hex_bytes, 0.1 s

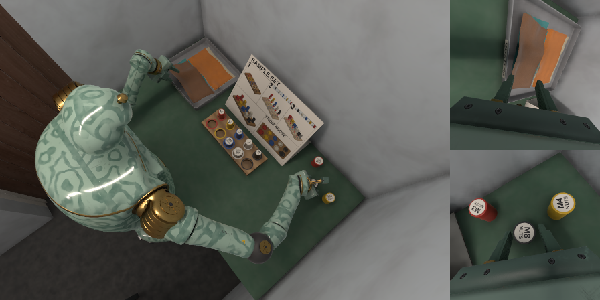R 373 1127 244, 54 82 19, 36 -1 -93, 55. L -253 1025 745, 41 85 32, 69 -52 50, 45. Base. Camera 1164, -1 94 34, 100 1 0

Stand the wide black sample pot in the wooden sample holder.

80080080080080080089F80080080080080080097A800800800
